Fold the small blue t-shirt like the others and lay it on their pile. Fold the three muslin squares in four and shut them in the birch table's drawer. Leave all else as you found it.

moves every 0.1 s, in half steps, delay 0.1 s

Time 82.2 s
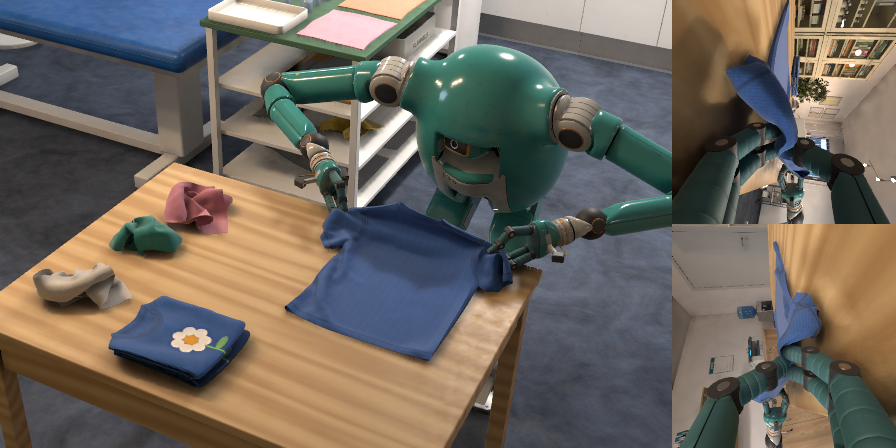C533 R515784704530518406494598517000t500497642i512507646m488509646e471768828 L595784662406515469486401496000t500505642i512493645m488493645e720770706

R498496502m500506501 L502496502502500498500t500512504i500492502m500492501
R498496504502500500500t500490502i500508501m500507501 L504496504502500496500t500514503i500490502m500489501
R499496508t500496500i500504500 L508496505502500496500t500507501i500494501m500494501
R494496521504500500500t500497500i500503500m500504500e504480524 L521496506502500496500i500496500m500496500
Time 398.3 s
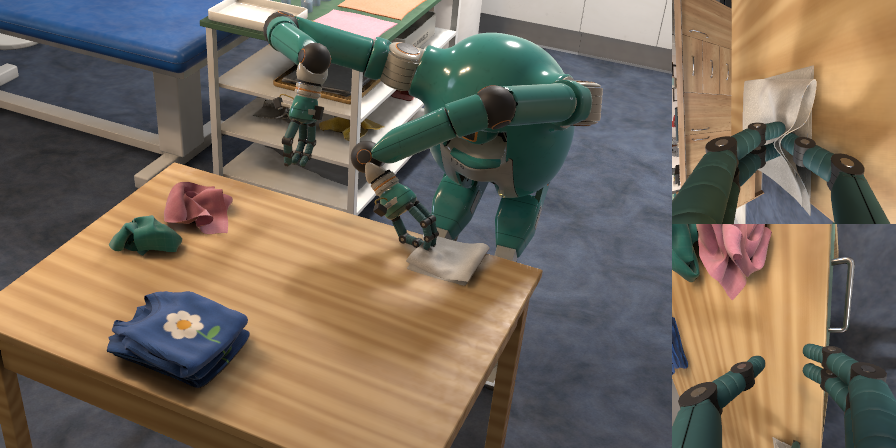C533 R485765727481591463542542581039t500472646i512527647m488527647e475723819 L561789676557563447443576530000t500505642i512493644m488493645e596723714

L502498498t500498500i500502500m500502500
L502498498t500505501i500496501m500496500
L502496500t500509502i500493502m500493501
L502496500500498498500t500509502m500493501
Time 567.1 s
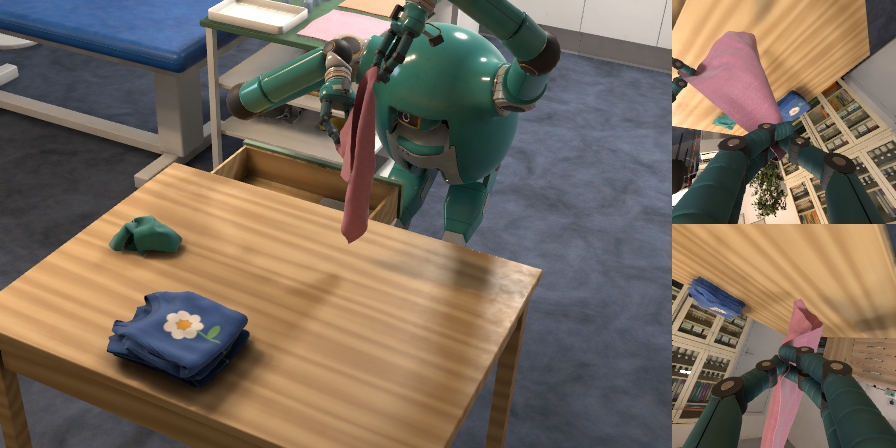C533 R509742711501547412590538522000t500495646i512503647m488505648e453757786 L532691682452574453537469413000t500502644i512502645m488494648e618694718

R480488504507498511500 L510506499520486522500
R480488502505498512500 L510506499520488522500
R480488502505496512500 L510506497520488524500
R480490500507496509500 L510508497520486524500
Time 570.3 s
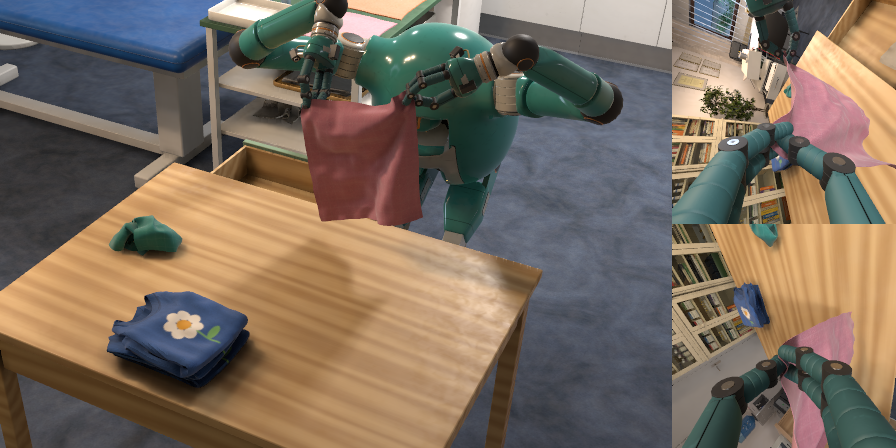C533 R493720710478569431550569552000t500495646i512502647m488505648e457722786 L547704681410544504543584532000t500501644i512501645m488495648e654718712

R506480499509496515500e518466496 L512516499533496505500e521490514
R506480497507496515500e518466496 L512518499533496505500e517496511
R506480497507496515500e518466498 L514518497533498505500e517496511
R506480499507496515500e520466498 L514520497535498505500e517498509
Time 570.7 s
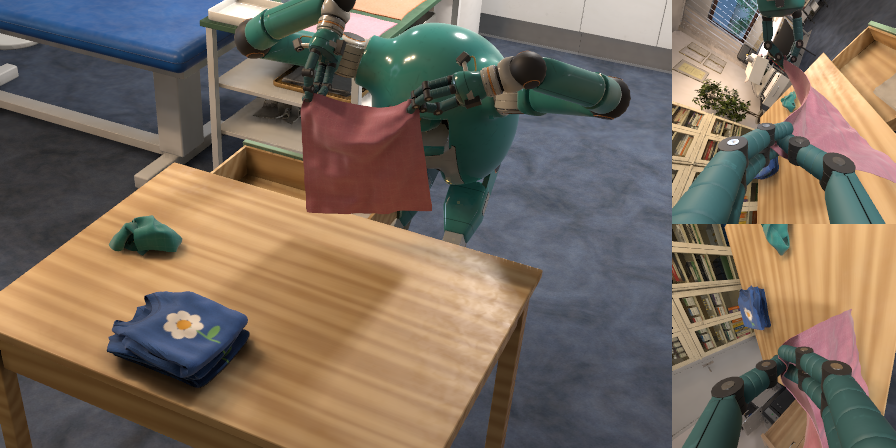C533 R494715710472570434541571558000t500495646i512502646m488505648e461714786 L550708681408538512538576552000t500501644i512501645m488495648e658716714

R508478499507496515500e520468498 L514520497533498505500e515500507
R506482499507496511500e518472500 L510518499526498504500e515502507
R504488500505498508500e512478503 L506512499518498502500e508502505
R502494500502498504500 L502506500510498501500
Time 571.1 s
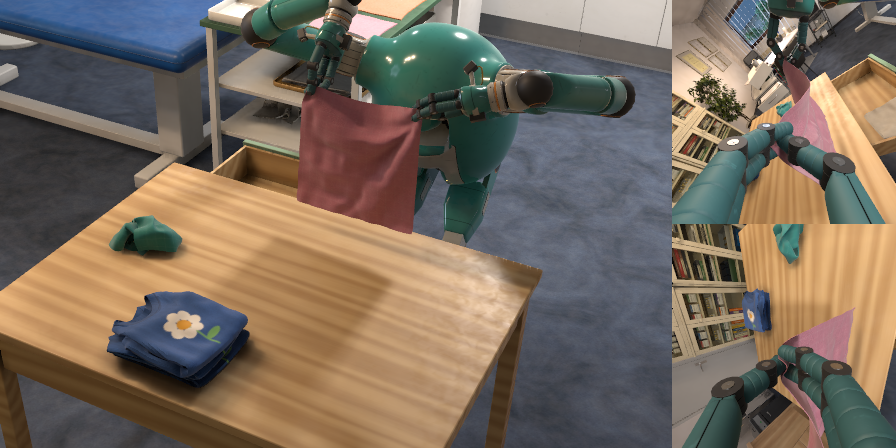C533 R496712710468571437533571563000t500495646i512502646m488505648e464708786 L552711681407532517535565567000t500501644i512501645m488495648e661716716

hold
hold
hold
hold
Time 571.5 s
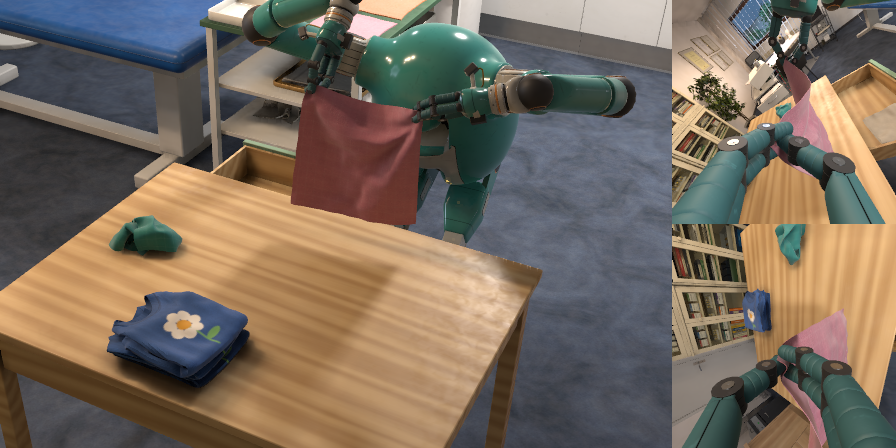C533 R496711710468571437532571563000t500495646i512502646m488505648e464708786 L552712681407532517535564568000t500501644i512501645m488495648e661716716

hold
hold
hold
hold
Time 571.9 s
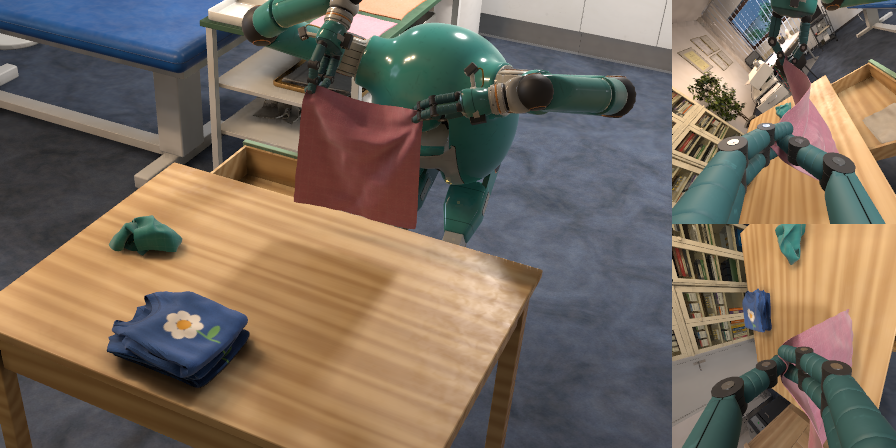C533 R496711710468571437532571563000t500495646i512502646m488505648e464708786 L552712681407532517535564568000t500501644i512501645m488495648e661716716

hold
hold
hold
hold
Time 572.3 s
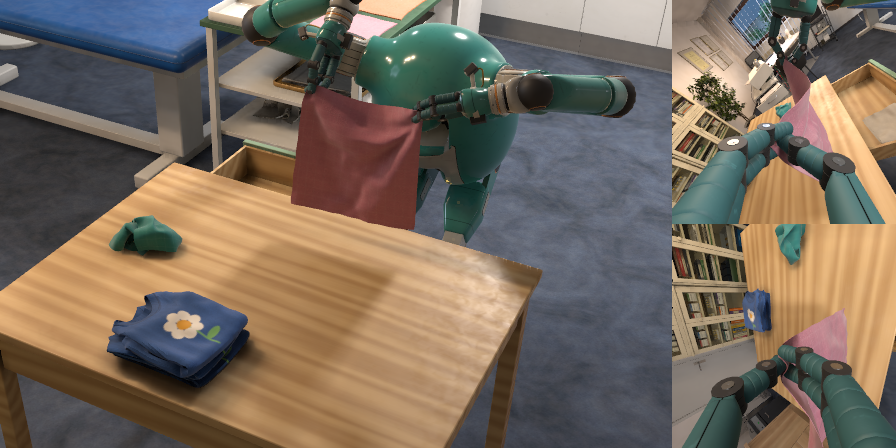C533 R496711710468571437532571563000t500495646i512502646m488505648e464708786 L552712681407532517535564568000t500501644i512501645m488495648e661716716

hold
hold
hold
hold
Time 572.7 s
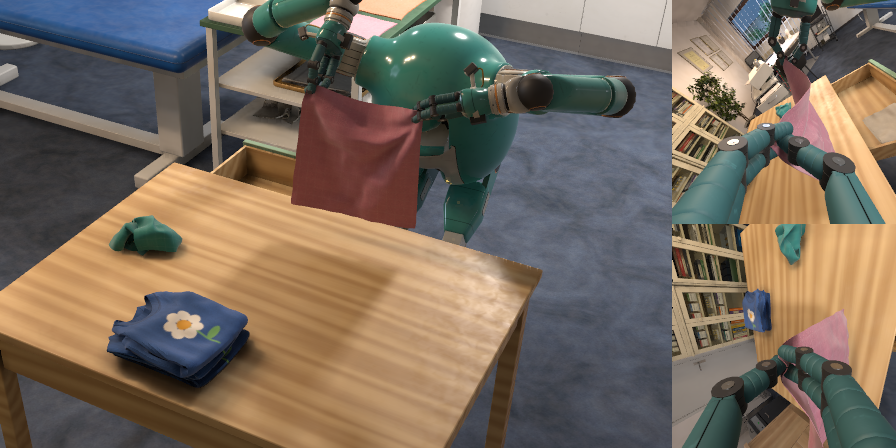C533 R496711710468571437532571563000t500495646i512502646m488505648e464708786 L552712681407532517535564568000t500501644i512501645m488495648e661716716

hold
hold
hold
hold
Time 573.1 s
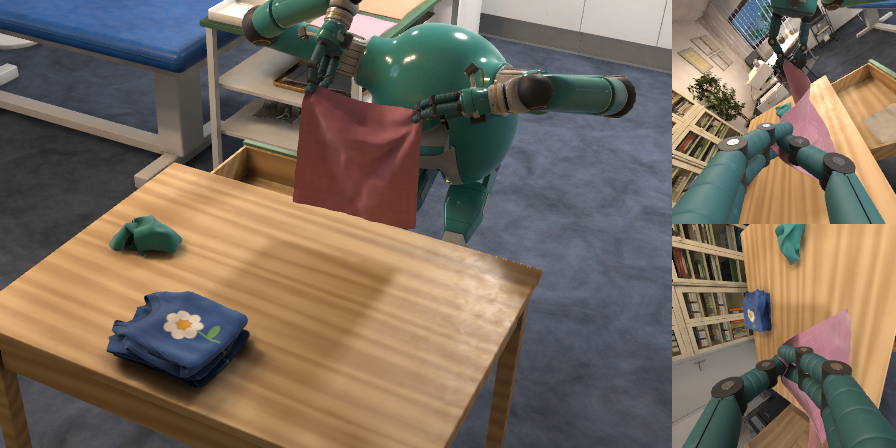C533 R496711710468571437532571563000t500495646i512502646m488505648e464708786 L552712681407532517535564568000t500501644i512501645m488495648e661716716

hold
hold
hold
hold
hold
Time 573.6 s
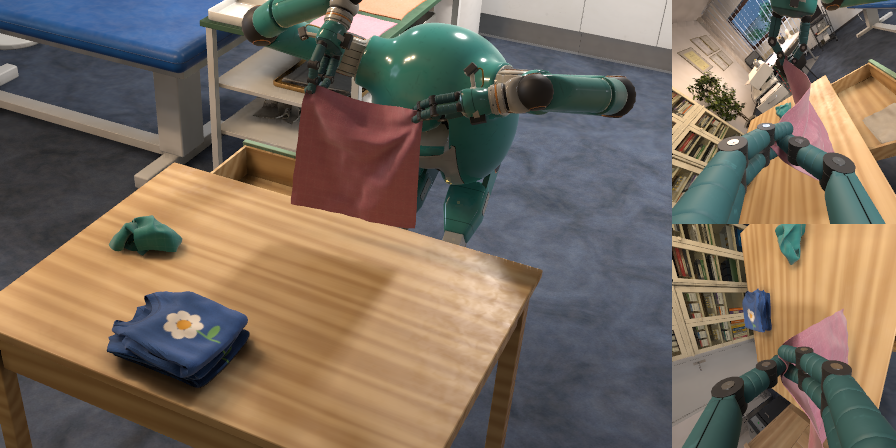C533 R496711710468571437532571563000t500495646i512502646m488505648e464708786 L552712681407532517535564568000t500501644i512501645m488495648e661716716

hold
hold
hold
hold
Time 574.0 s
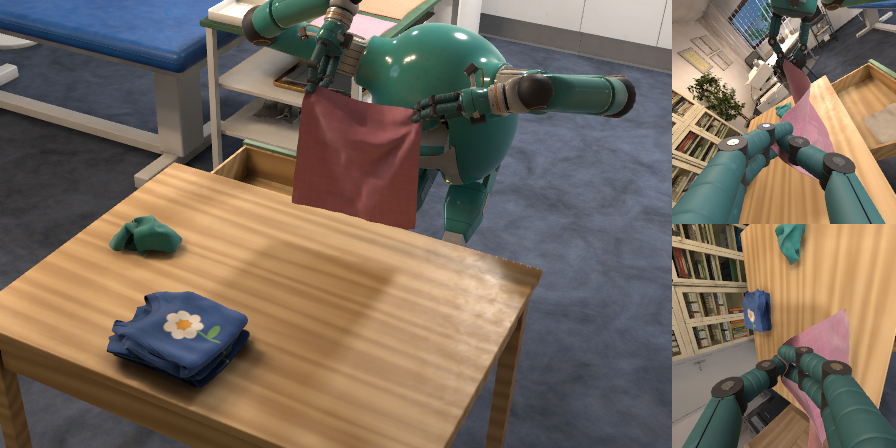C533 R496711710468571437532571563000t500495646i512502646m488505648e464708786 L552712681407532517535564568000t500501644i512501645m488495648e661716716

hold
hold
hold
hold
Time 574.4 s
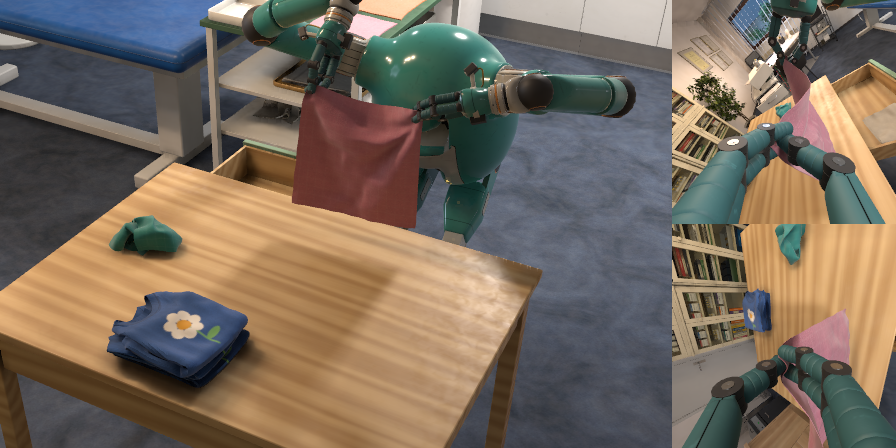C533 R496711710468571437532571563000t500495646i512502646m488505648e464708786 L552712681407532517535564568000t500501644i512501645m488495648e661716716

hold
B499502500
B499505500
B498510500
B497514500
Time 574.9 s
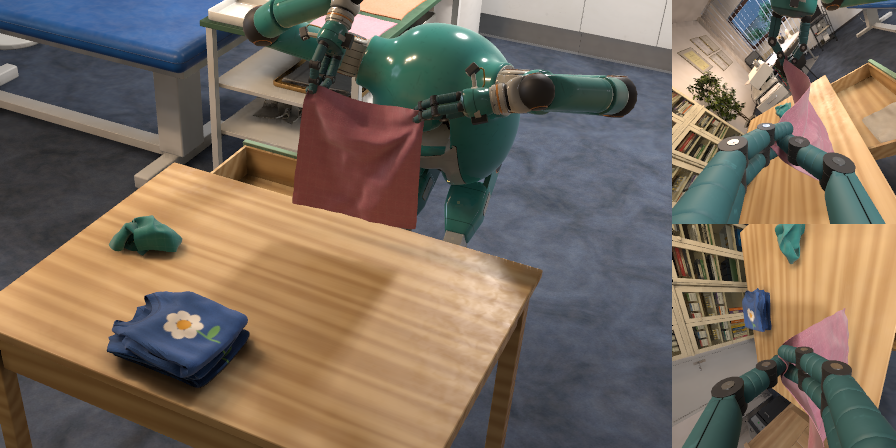C533 R497711709468571437532571563000t500495646i512502646m488505648e466708785 L554712680407532517535564568000t500501644i512501645m488495648e663716715

L504500500 B497518500
B496521500
B495525500
B494528500
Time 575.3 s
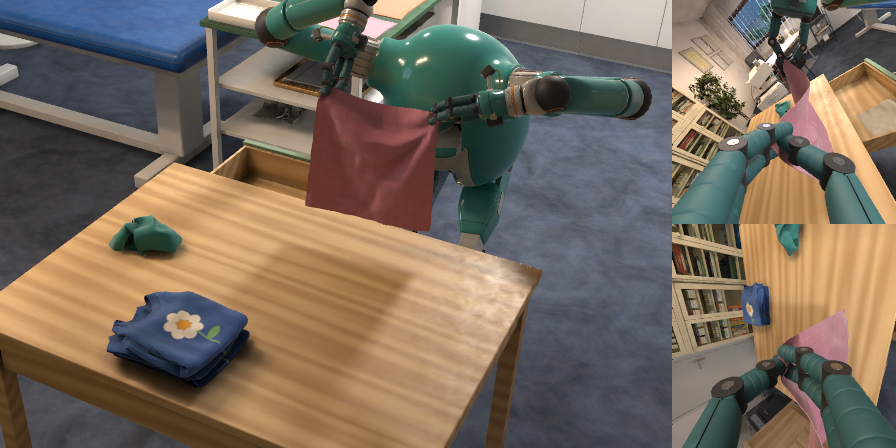C533 R506712707468571437532571563000t500495646i512502646m488505648e475708783 L563712678407532517535564568000t500501644i512501645m488495648e672716713

B494531500
B494533500
B494535500
B493537500
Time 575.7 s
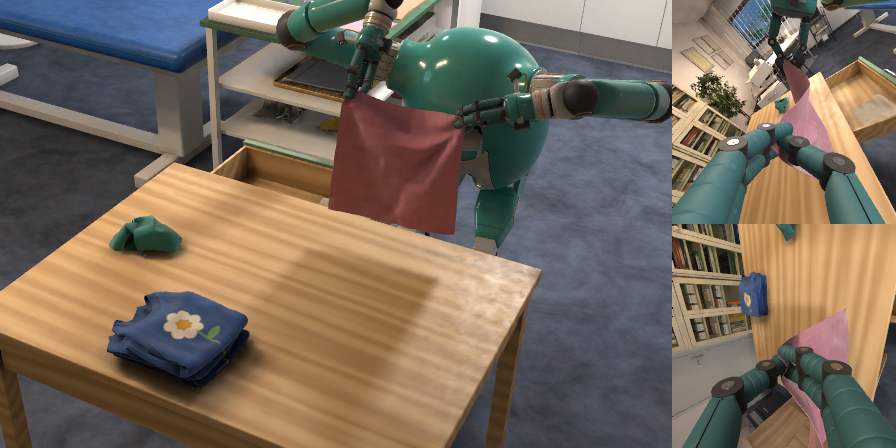C533 R520711703468571437532571563000t500495646i512502646m488505648e489708779 L577712674407532517535564568000t500501644i512501645m488495648e686716709

B493538500
B492538500
B492538500
B493538500
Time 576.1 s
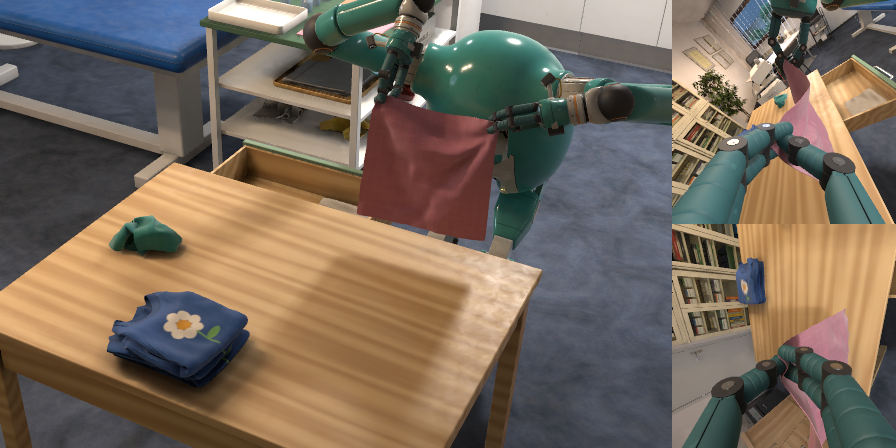C533 R536711698468571437532571563000t500495646i512502646m488505648e505708774 L593712669407532517535564568000t500501644i512501645m488495648e702716705

B493538500
B493536500
B494534500
B494532500
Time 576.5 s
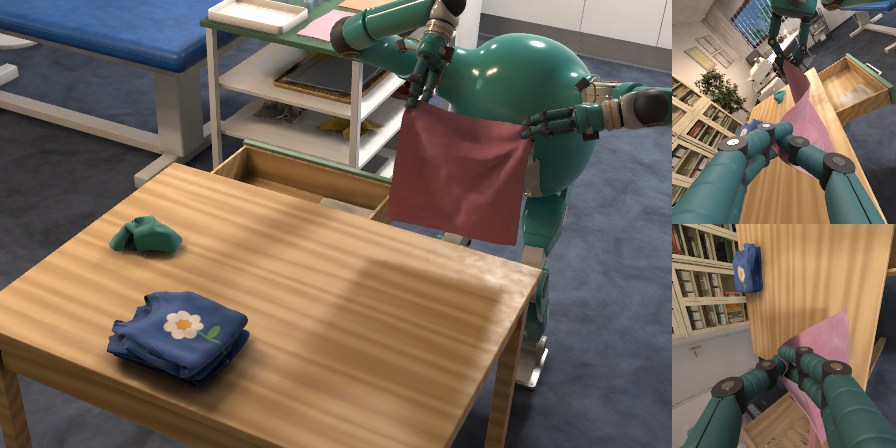C533 R550711694468571437532571563000t500495646i512502646m488505648e517708771 L607712665407532517535564568000t500501644i512501645m488495648e714716701

R498500500 B494529500
B495526500
B496523500
B496519500
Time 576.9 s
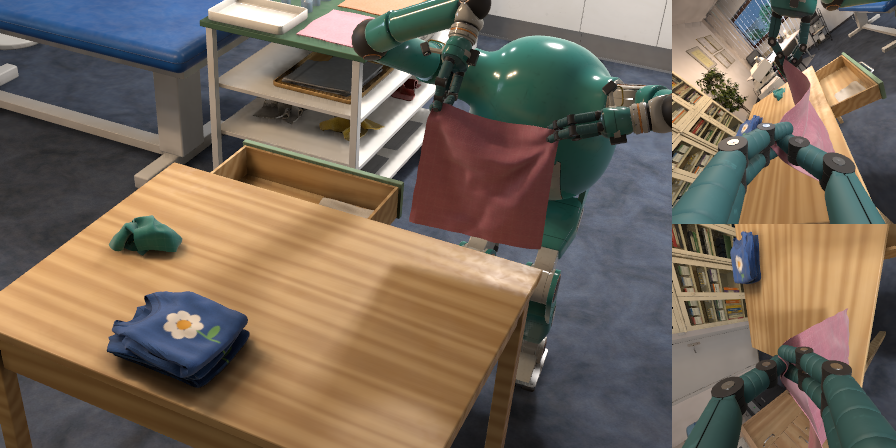C533 R563711691468571437532571563000t500495646i512502646m488505648e532708767 L620712662407532517535564568000t500501644i512501645m488495648e729716697

B497515500
B498511500
B499507500
hold
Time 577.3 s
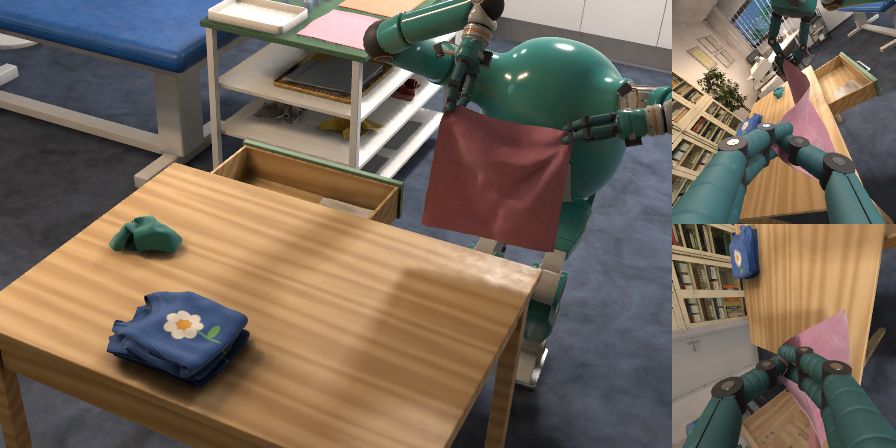C533 R568711689468571437532571563000t500495646i512502646m488505648e536708765 L625712660407532517535564568000t500501644i512501645m488495648e733716696

hold
hold
hold
R503504506 L504506504
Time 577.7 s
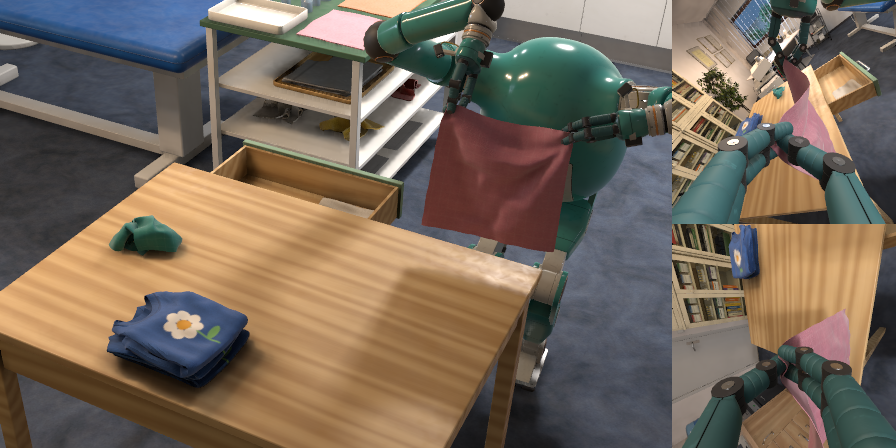C533 R568711689468571437532571563000t500495646i512502646m488505648e537708765 L625712660407532517535564568000t500501644i512501645m488495648e734716696

R505510512e493494513 L507510511498500500500
R506516520e490490521 L511516517496500502500
R508520525502500500500e488496519 L516520521496500502500
R508524527e489502513 L518524523496500502500
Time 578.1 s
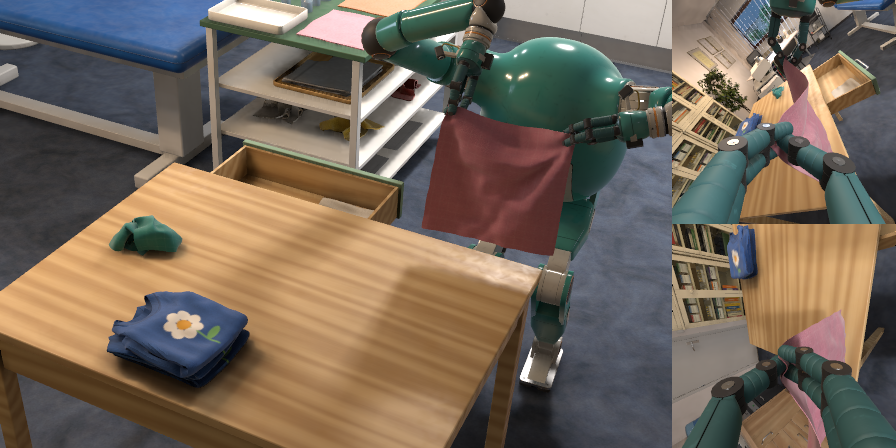C533 R569714692468571437532571563000t500495646i512502646m488505648e536707768 L626714663406531517534566567000t500501644i512501645m488495648e736717697

R510524527 L516524525496502502500
R508524527502500498500 L516524525496502502500
R508522527 L516522523
R508518521 L512518519498500502500
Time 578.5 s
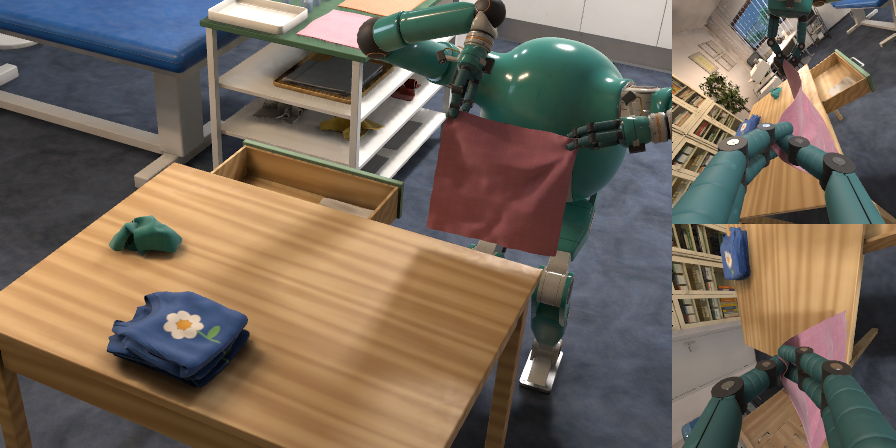C533 R571720699469571438533570563000t500495646i512502646m488505648e532708771 L630720669406530516533568565000t500501644i512501645m488495648e744721701

R505514516 L509512513
R501508508502500500500
R500502502 L502502502
hold
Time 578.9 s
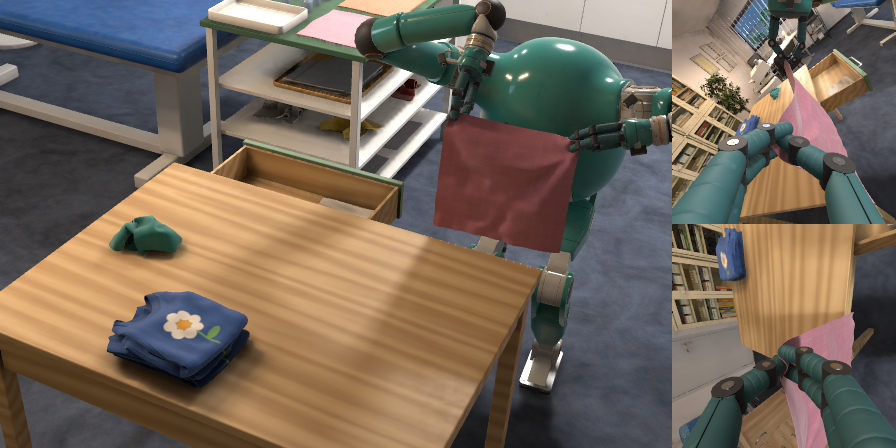C533 R572722701468572438533570564000t500495646i512502646m488505648e532709771 L632721670406529516532569565000t500501644i512501645m488495648e746721703

hold
hold
hold
hold
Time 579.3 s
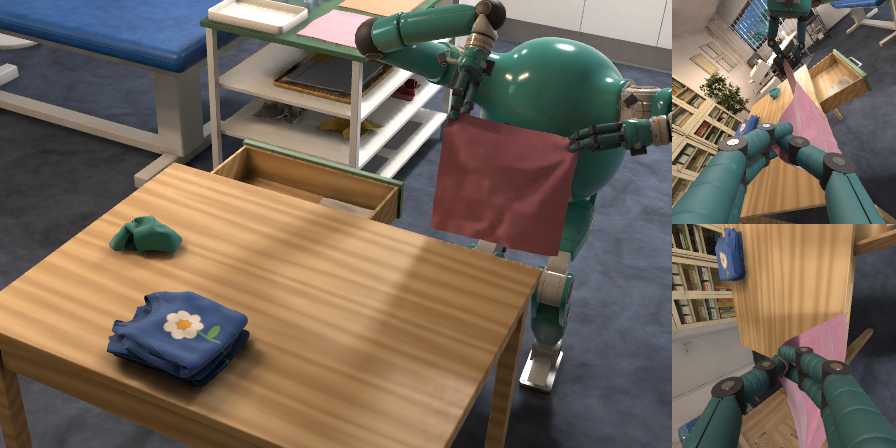C533 R572721701469572438533569564000t500495646i512502646m488505648e532709771 L632722670406529516533569565000t500501644i512501645m488495648e746721703

hold
L500500500498500500500
hold
hold
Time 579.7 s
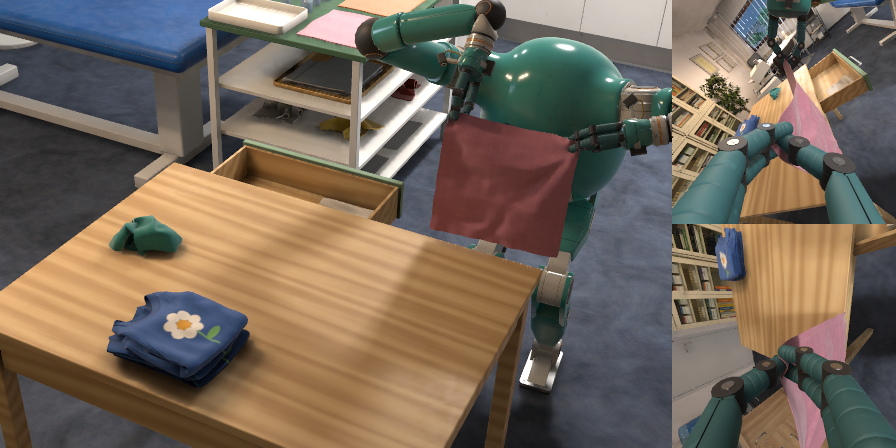C533 R572721701469572438533569564000t500495646i512502646m488505648e532709771 L632722671406529516533570564000t500501644i512501645m488495648e746721703

hold
hold
hold
hold
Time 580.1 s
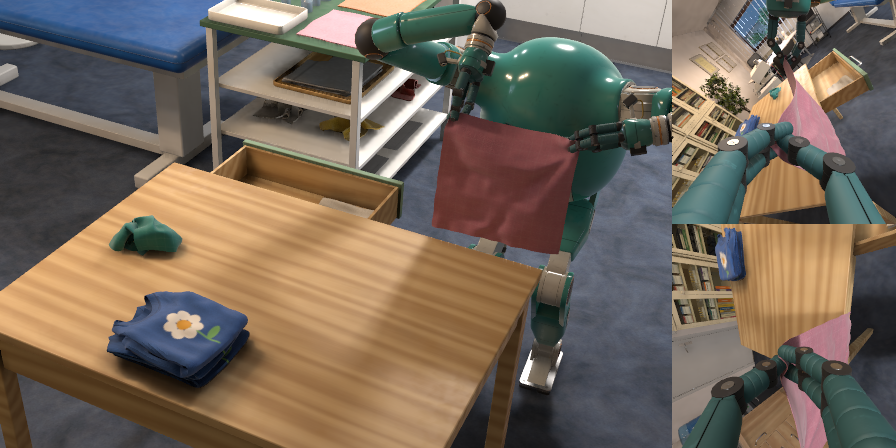C533 R572721701469572438533569564000t500495646i512502646m488505648e532709771 L632722670406529516533570564000t500501644i512501645m488495648e746721703

hold
hold
hold
hold
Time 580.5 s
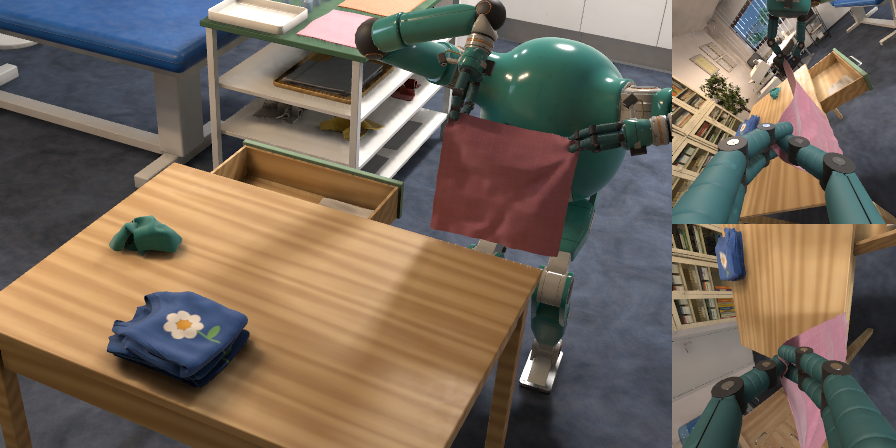C533 R572721701469572438533569564000t500495646i512502646m488505648e532709771 L632722670406529516533570564000t500501644i512501645m488495648e746721703

hold
hold
hold
hold
hold
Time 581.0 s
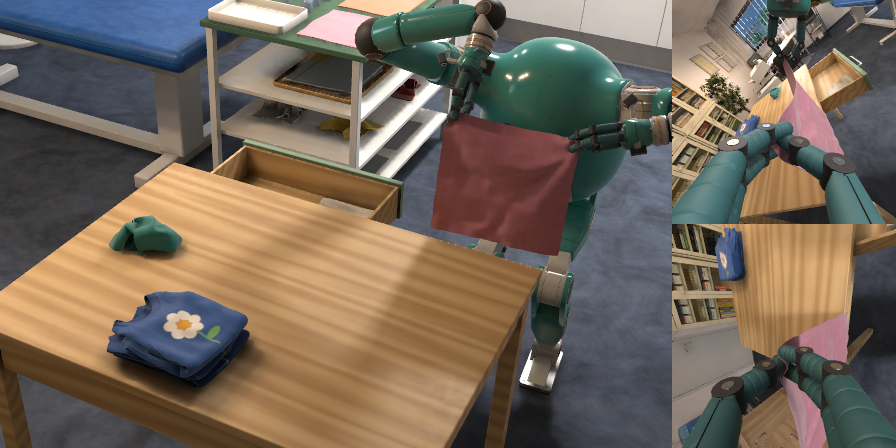C533 R572721701469572438533569564000t500495646i512502646m488505648e532709771 L632722670406529516533570564000t500501644i512501645m488495648e746721703

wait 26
R502502504e499494506 L502502504
R505506508e499490510 L505506508
R507510511498500502500e497490512 L507512511
R507516511e497492512 L507516511498500500500
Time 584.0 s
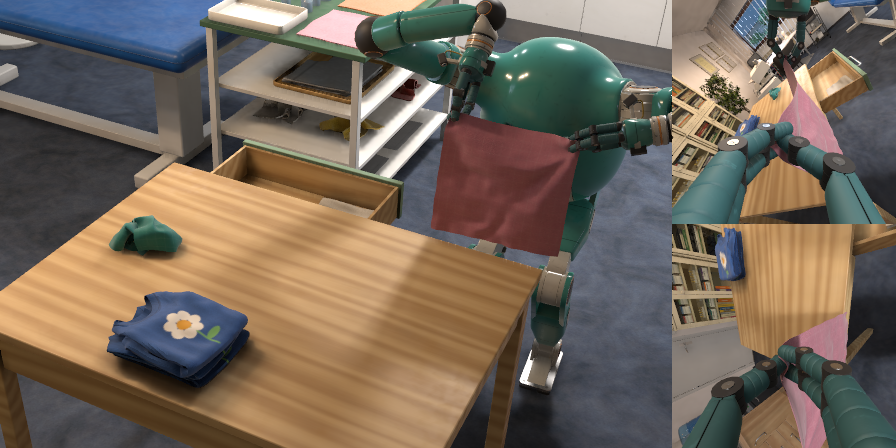C533 R573722702468572438533570564000t500495646i512502646m488505648e531707773 L632722672406529516532570564000t500501644i512501645m488495648e748722704

R507518507 L507518507
R504522506 L504522506498500502500
R500526502 L500526500
R498530498 L498532496
